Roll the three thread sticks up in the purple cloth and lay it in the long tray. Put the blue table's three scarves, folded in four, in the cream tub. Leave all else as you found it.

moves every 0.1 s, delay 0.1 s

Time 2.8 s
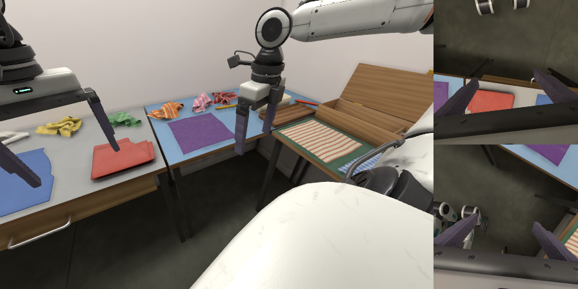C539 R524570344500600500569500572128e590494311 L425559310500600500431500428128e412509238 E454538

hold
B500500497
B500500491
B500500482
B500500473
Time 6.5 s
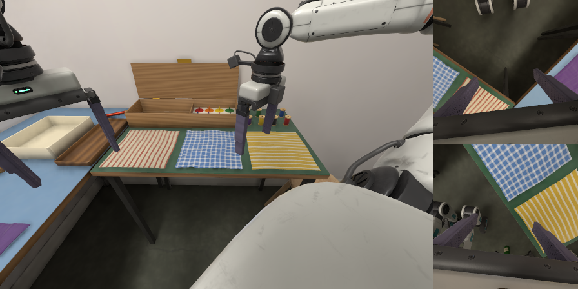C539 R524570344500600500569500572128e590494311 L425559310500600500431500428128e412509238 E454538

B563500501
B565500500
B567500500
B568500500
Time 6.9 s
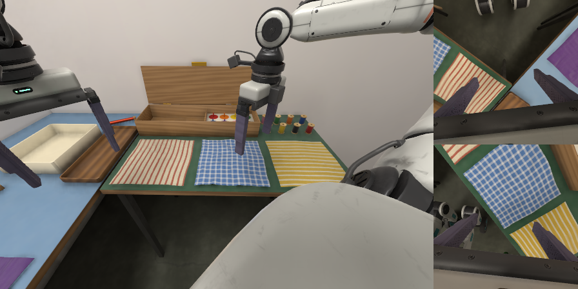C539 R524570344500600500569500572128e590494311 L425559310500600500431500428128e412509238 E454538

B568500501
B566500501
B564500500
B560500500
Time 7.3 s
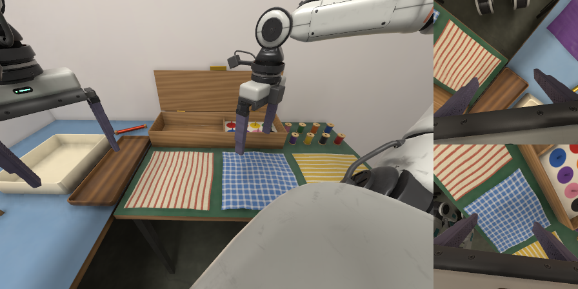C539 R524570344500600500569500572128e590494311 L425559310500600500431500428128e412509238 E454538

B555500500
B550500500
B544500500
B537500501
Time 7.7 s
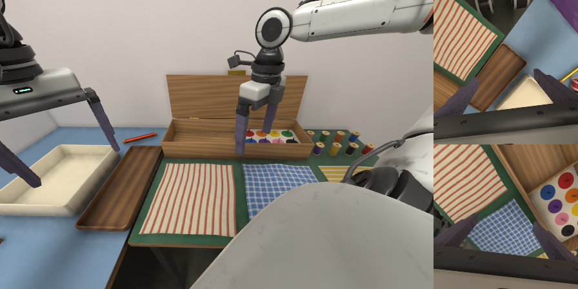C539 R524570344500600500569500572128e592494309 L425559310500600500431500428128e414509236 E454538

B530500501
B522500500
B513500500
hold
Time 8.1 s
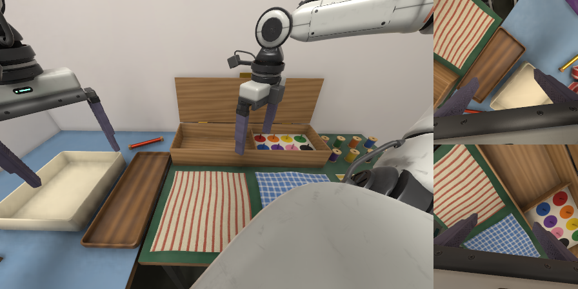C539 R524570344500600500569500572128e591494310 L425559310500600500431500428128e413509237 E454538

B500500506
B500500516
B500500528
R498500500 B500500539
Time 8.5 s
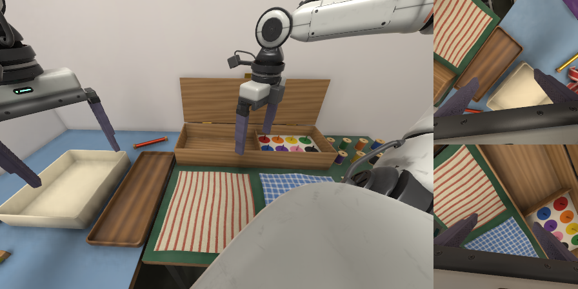C539 R524570344500600500569500572128e591494310 L425559310500600500431500428128e412509239 E454538

L499500499 B500500548
L499500499 B501500557
B501500564
R499500500 B500500569
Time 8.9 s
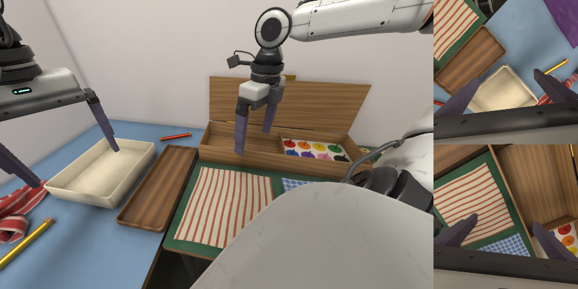C539 R523570344500600500569500572128e593493309 L424559310500600500431500428128e412509240 E454538

B500500573
B500500575
L499500500 B500500576
B500500574
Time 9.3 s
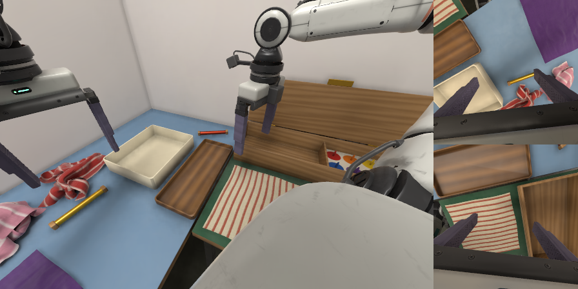C539 R523570344500600500569500572128e593493309 L424559309500600500431500428128e412509240 E454538

R500500500 B500500570
B500500565
B500500559
B500500551
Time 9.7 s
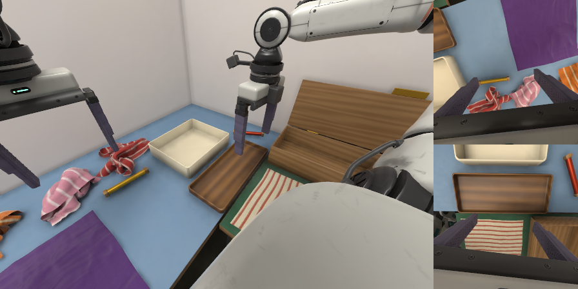C539 R523570344501600500569500572128e590493311 L424559310500600500431500428128e412509237 E454538

L501500500 B500500542
R501500500 B500500532
B500500520
R501500500 L501500501 B500500509
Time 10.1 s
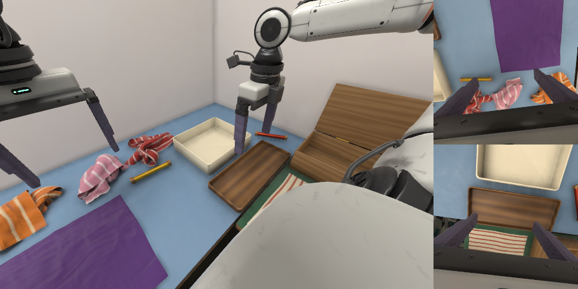C539 R523570344500600500569500572128e591493311 L424559310500600500431500428128e412509238 E454538

R501500500
hold
hold
hold
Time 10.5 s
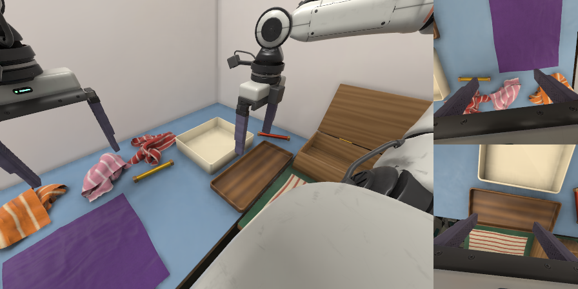C539 R524570344500600500569500572128e590494311 L425559310500600500431500428128e412509238 E454538

E506501
E527503
E557507
E585510
E598512
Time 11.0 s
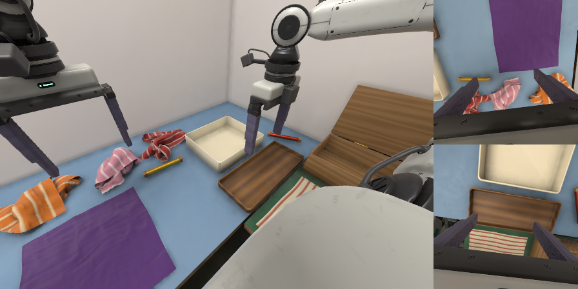C539 R535570341500600500576500565128e598493301 L433559317500600500424500435128e413508246 E460539

E591511
E563507
hold
hold
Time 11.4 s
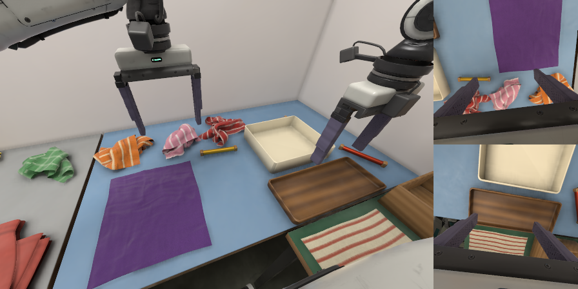C542 R576569317500600500596500529128e618492256 L473558336500600500404500471128e427507278 E483542

hold
hold
hold
hold
R505501502500499500460 L496500497500498500460
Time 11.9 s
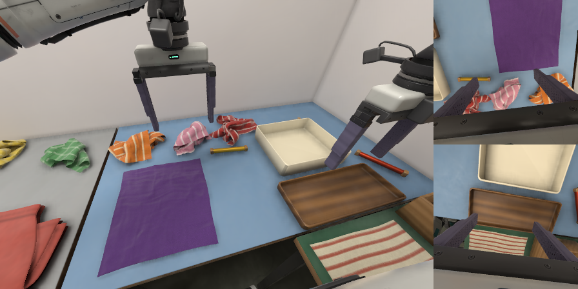C542 R578569315500600500596500527128e619492253 L475558336500600500404500473128e428507280 E485542

R510502505500498500460 L490500492500495500460
R516503508500497500460 L484500488500492500460
R522504510500495500460 L479500484500489500500
R527505512500494500460 L474500481499487500460
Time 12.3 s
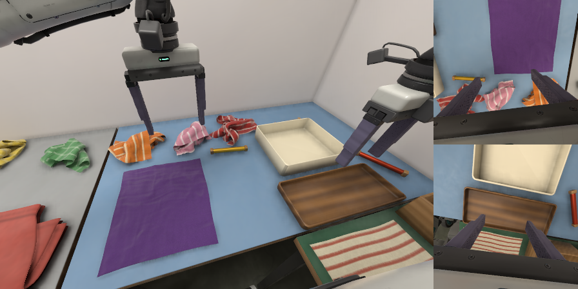C542 R585570319500600500595500532088e621496253 L469558331500600501408500462094e418507277 E485542

R529505513500494499460 L471501479499486500466
R530505514500494499500 L470501478500485500500
R531505515500494499500e504508504 L470501477499485500500
R531506515500493500500e503507505 L470501477499485500500
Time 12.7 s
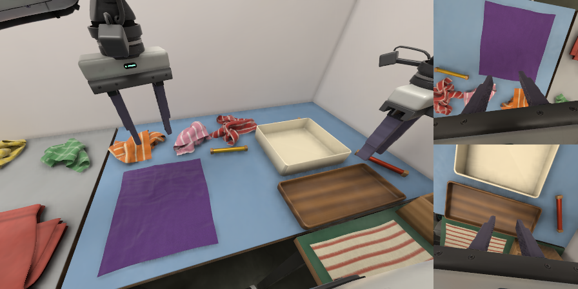C542 R596572324500600500592500540048e623500254 L457558322500600501417501444060e406506272 E485542

R531506514500493499500 L470501478499485500500
R530506514501494499500 L470500478499485500500
R531505515501494499500 L470500477499485500500e474498475
R531505515500494499500 L470500477499485500500
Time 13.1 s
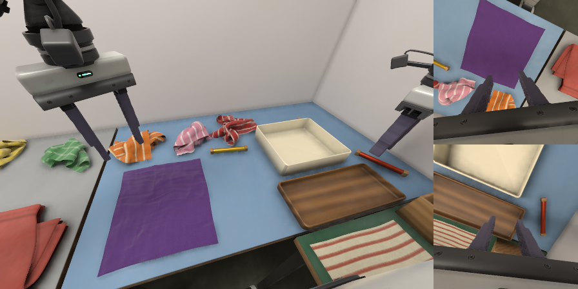C542 R612575332500600500587500550048e625506258 L442559311500600500435501424060e389506259 E485542

R530506515500494500500 L470500478500485500500
R529506514500493500500 L470501478500485500500
R529506513501494499500 L470501477499485500500
R524508511501495499500 L470503477499485501500
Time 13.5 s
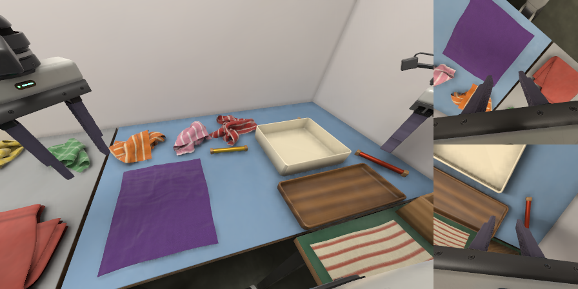C542 R624577337499600499582501557048e626510262 L430559302501600501451501413060e381508250 E485542

R518510508500496499500 L470504477499485501500
R514512506500498499500e499503506 L469505477499485500500
R512513505501498499500 L469505477499486500500
R511513505501498499500 L469505476500486500500
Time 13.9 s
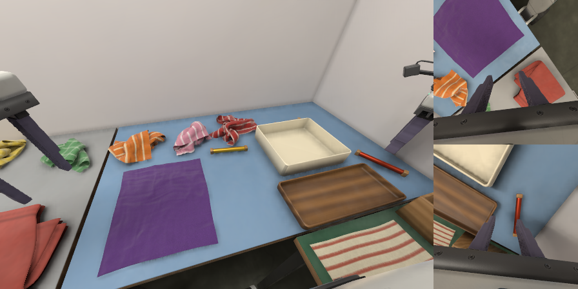C542 R632583341500600500578500562048e626514266 L415561290500600500476500403060e370513233 E485542

R511513505500498500500 L469505477500485500500e487511465
R511513505500498500500 L469506477499485500500
R511513504500498500500 L470506477499485501500
R511513504500498500500 L469506476499485501500
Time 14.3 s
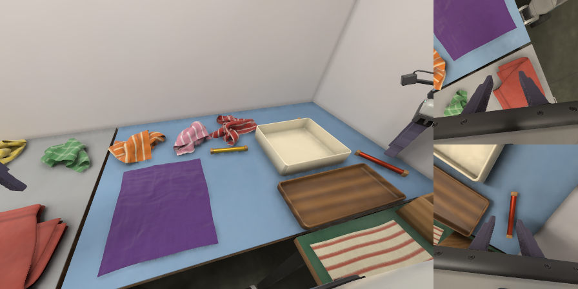C542 R636588343500600500577500564048e626516268 L403563281501600500496500400060e366518221 E485542

R510513504501498499500 L469505477499485500500
R509512504501498499500 L473504479500487500500
R509510504 L477504482500489501500
R507508503500499500500 L482503487499491501500
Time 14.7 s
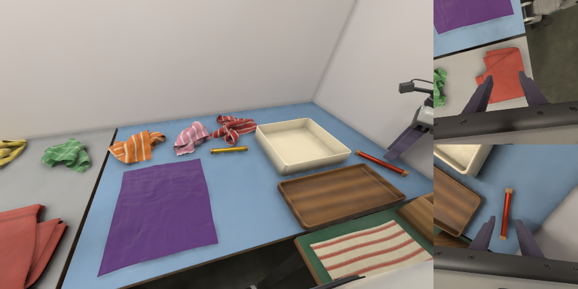C542 R641593344500600500575500567048e626519270 L390566271501600501518501402060e363526208 E485542

R504505502500499500500 L488502491499494500500
R502502501 L494502495500497500500
hold
L500500500
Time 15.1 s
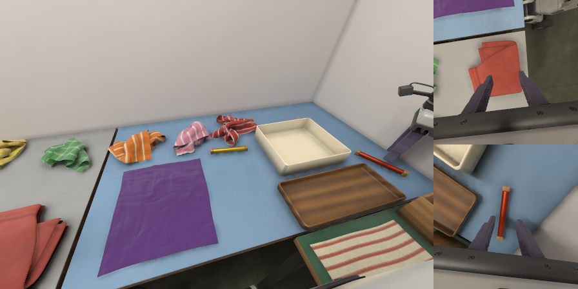C542 R643595345500600500574500567048e626520272 L386567268500600500525500403060e363529202 E485542

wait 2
R498503500
R497507501
R496511501500499500500
R495514500
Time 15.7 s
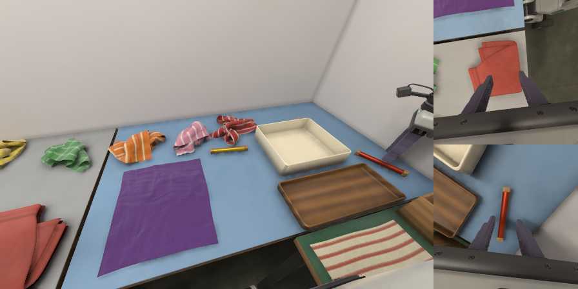C542 R642597345500600500574500567048e626521272 L386567268500600500525500403060e363529202 E485542

R495516500
R497516500
R499512501
R500508500
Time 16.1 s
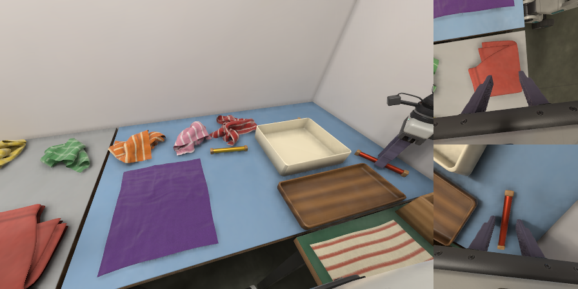C542 R640604345500600500573500568048e626523273 L386567268500600500525500403060e363529202 E485542

R500504500
R500502500
hold
hold
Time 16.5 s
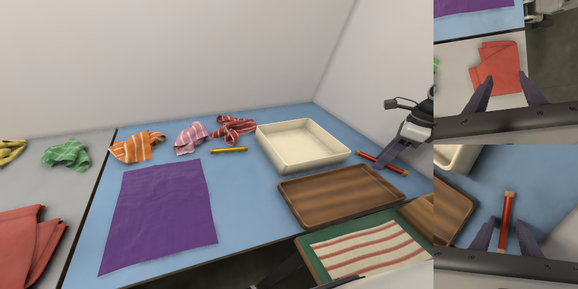C542 R640606345500600500573500568048e626523273 L386567268500600500525500403060e363529202 E485542

R500500500500500500495
hold
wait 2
R500500500500500500495
hold
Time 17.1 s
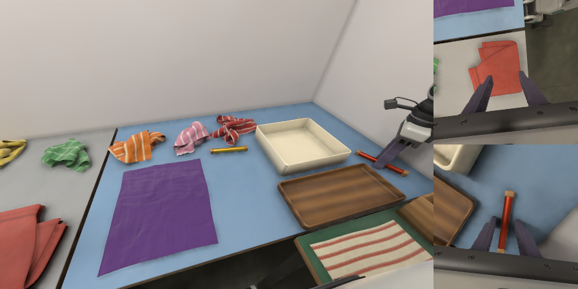C542 R640606345500600500573500568043e626523273 L386567268500600500525500403060e363529202 E485542

R500500500500500500495
hold
R500500500500500500495
hold
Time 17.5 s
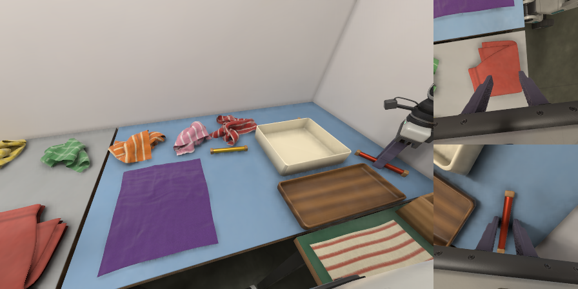C542 R640606345500600500573500568033e626523273 L386567268500600500525500403060e363529202 E485542

R500500500500500500495
hold
R500500500500500500495
hold
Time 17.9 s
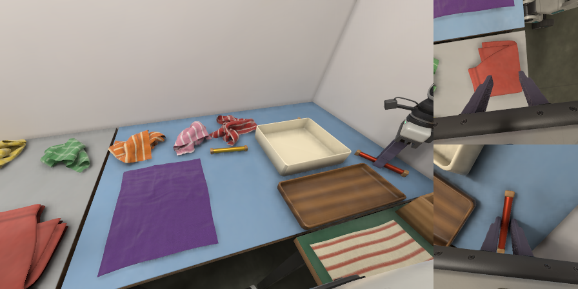C542 R640606345500600500573500568023e626523273 L386567268500600500525500403060e363529202 E485542

R500500500500500500495
hold
R500500500500500500495
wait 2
R499494500
R499487500
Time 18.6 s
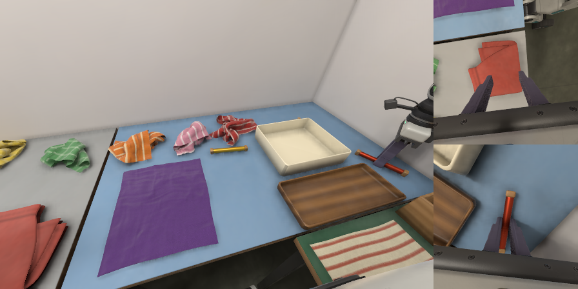C542 R640605345500600500573500568017e626523273 L386567268500600500525500403060e363529202 E485542

R498479499
R497473498e499488496
R493468496500499500500
R488468494500498500500
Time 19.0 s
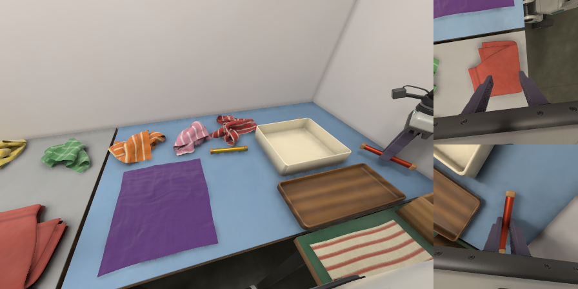C542 R639595345500600500573500568017e626520271 L386567268500600500525500403060e363529202 E485542

R481475490499496501500 L500500500
R474481486499494501500
R468485484500492500500e502489484
R466487483500491500500
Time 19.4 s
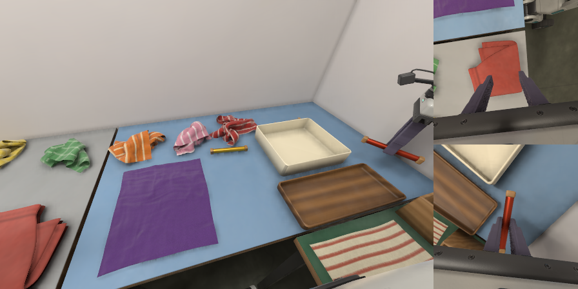C542 R629585340500600500568500573017e627517265 L386567268500600500525500403060e363529202 E485542

R466488482499492501500
R466489482499492501500
R465491483499491501500
R464492484500491501500
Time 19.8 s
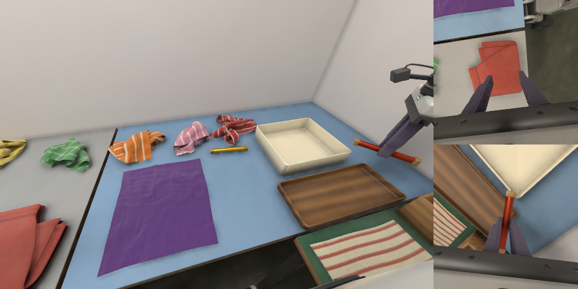C542 R614579332500600500558500582017e627511258 L386566268500600500525500403060e363529202 E485542

R463495485500492501500e498492494
R463497486499492500500e498493498
R462498487499492500500e499497501
R462499487500492501500e499499503
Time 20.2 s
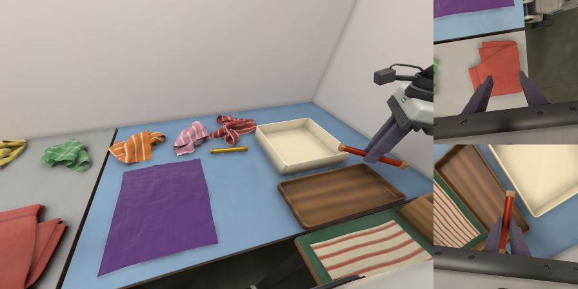C542 R595577324501600500545500589017e627507256 L386567268500600500525500403060e363529202 E485542

R462499487500492501500e498498505
R463498487500493501500
R467499488500493501500
R471499490500494501500
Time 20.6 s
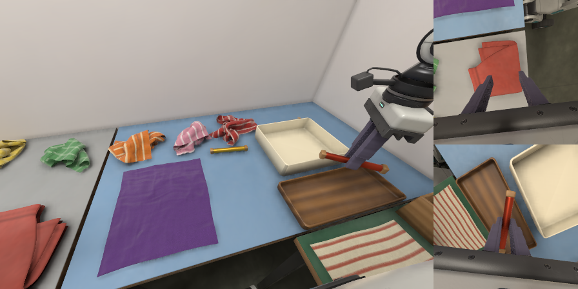C542 R579577318501600500534499594017e625506259 L386566268500600500525500403060e363529202 E485542

R478499492499495501500
R485499495499497501500
R492500498
hold
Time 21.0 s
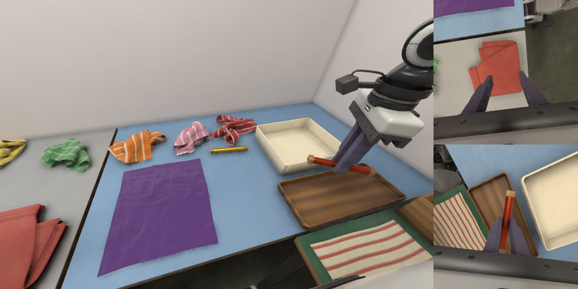C542 R572577316500600500530500595017e624504261 L386566268500600500525500403060e363529202 E485542

hold
hold
hold
R501500500
R503500499500501500500
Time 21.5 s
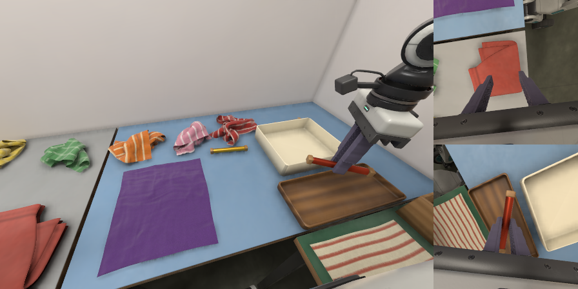C542 R572577316500600500530501595017e624504261 L386566268500600500525500403060e363529202 E485542

R505501499500502500500
R506502499500504500500
R507503498500505499500e505509497
R506503498500504499500e508516499
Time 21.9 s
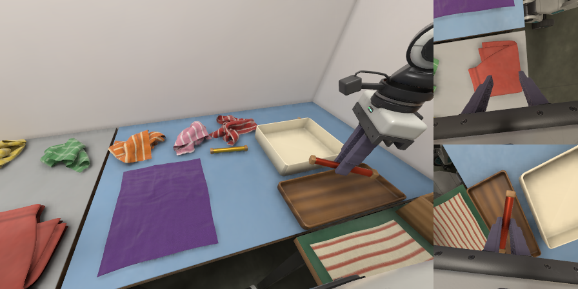C542 R575577315500600500535500594017e625507260 L386566268500600500525500403060e363529202 E485542

R504504498500503500500e508522502
R502505499500502500500e508526505
R500504499e507528507
R499503499500501499500e505530510
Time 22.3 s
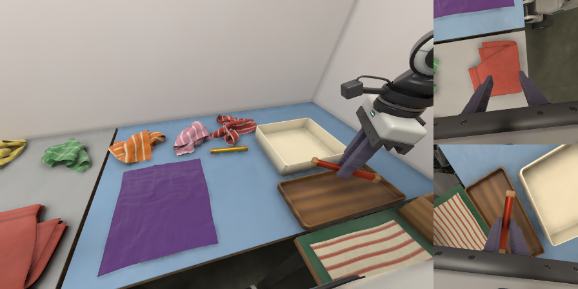C542 R576579315500600500538500592017e629518262 L386567268500600500525500403060e363529202 E485542

R499503499e504533511
R501503499499501500500e502538512
Re500540511
R500502499e497540513 Le501500500
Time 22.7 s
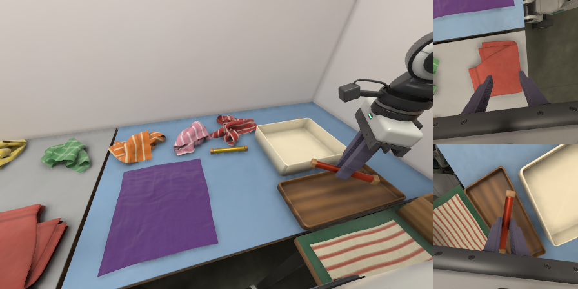C542 R575580314500600500539501592017e630531266 L386567268500600500525500403060e363529202 E485542

R498501500e494542517
R496502501e497512509
R497503500e502490499
R496502500501499500500e503489497
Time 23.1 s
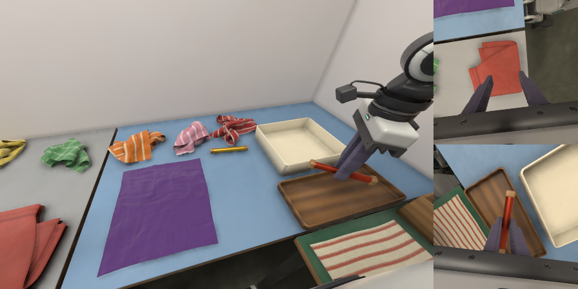C542 R575581314500600499540501592017e628542271 L386566268500600500525500403060e363529202 E485542

R494504501e501495501
R493504501500499501500e500500504
R491504501500498501500e498502507
R489504502500497500500e497502510
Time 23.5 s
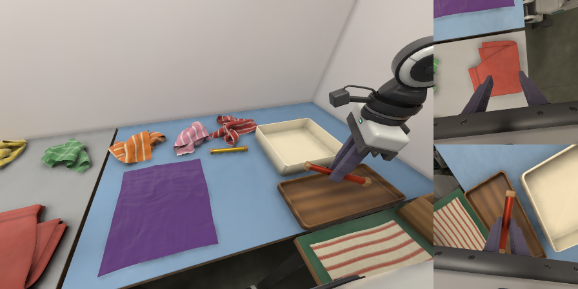C542 R571583315500600500537500593017e628540272 L386567268500600500525500403060e363529202 E485542

R488503503500496500500e496501511
R487503503500496500500e496500512
R486502502500496500500e495498512
R485500503500495500500e494496512 Le501499500
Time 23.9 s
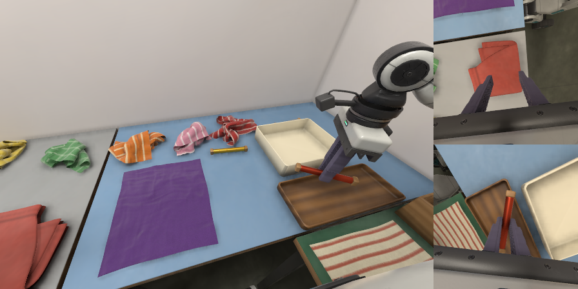C542 R566585316500600500532500595017e625541277 L386567268500600500525500403060e363529202 E485542

R485500503500494501500e494495513
R486499504500493501500e494494512
R487498504500493500500e494491511 Le501499500
R488497504501494500500e493489509
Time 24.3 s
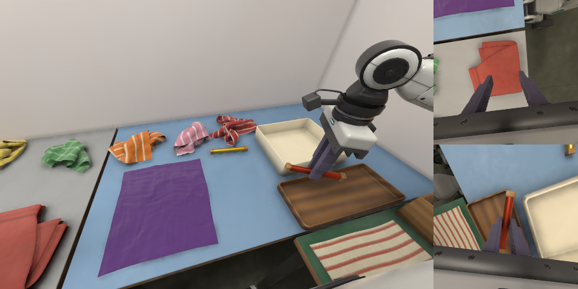C542 R560585317500600500523501597017e623539281 L386567268500600500525500403060e363529202 E485542

R489495504501494500500e494490508
R491495504500495500500e495489507
R493495504500495500500e496488505
R495494504500495500500e497487503
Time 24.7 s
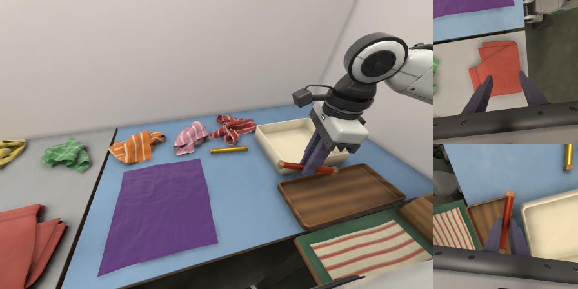C542 R555582319500600500513500599017e620532286 L386567268500600500525500403060e363528202 E485542

R496494504500496500500e498489502
R498494504500497500500e498490501
R499494504500497500500e499490500
R500494503e499490499
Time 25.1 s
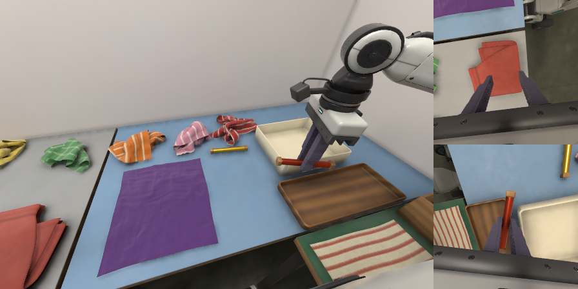C542 R554579321500600500508500600017e619527286 L386566268500600500525500403060e363528202 E485542

R501495503500499500500e499492499
R501495503500499500500e500495499
R501495502500499500500e499495500
R501497501500499500500e500496499
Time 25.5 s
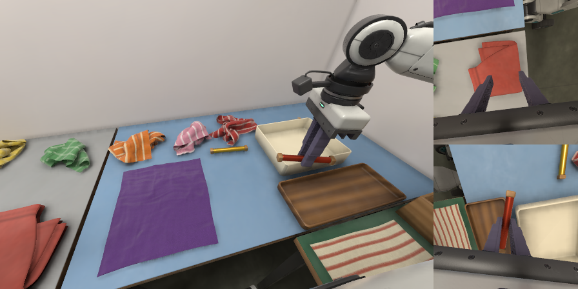C542 R555577322500600500506500600017e619524286 L386567268500600500525500403060e363528202 E485542

R501498501e500498499
R501499501e500498499
R500499501
hold
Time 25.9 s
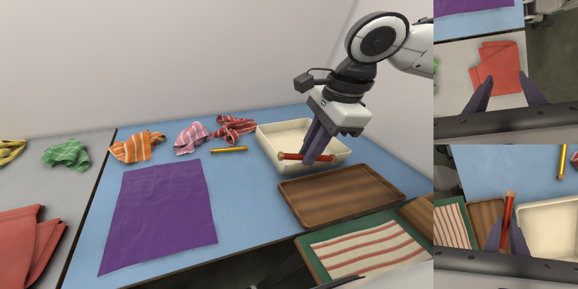C542 R555576323500600500506500600017e619523286 L386567268500600500525500403060e363528202 E485542

hold
hold
R495501503500499500500
R489503506500498500500
R483504510500497500500
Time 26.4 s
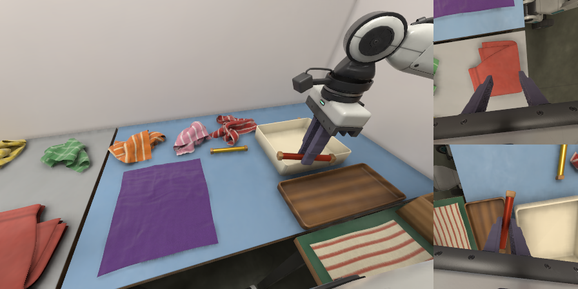C542 R554577323500600500505500600017e618523287 L386566268500600500525500403060e363528202 E485542

R478505514500497500500
R473506517500496500500
R469507519501496500500
R468507520501496500500
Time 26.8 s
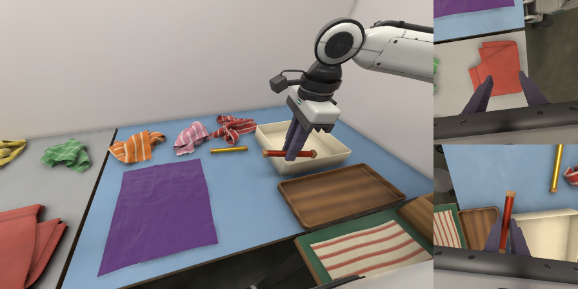C542 R544579329500600499500501600017e610520295 L386566268500600500525500403060e363528202 E485542

R468507520500495501500
R468508520500495501500
R468508519501495500500e470496518
R469509519501496500500e470497516
